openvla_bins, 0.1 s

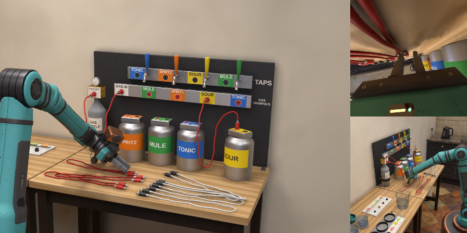R -208 216 1951, 78 62 -8, 28 -23 93, 24. Camera 1493, 3 -97 -24

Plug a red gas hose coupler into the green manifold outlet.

129 128 130 128 128 128 56
